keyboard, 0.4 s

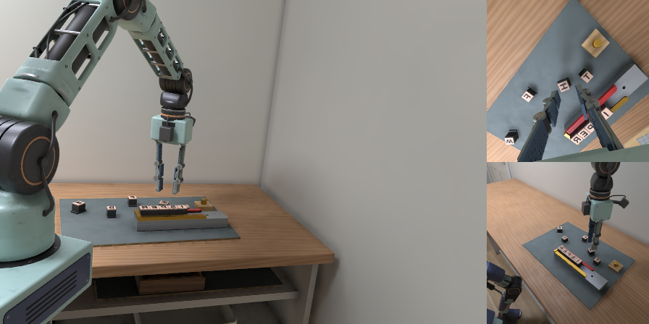R -157 397 1202, 1 100 -1, 98 -1 -21, 34. Camera 482, 3 25 97, 99 -12 0

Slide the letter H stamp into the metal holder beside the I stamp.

> a5 f19 w9 q6
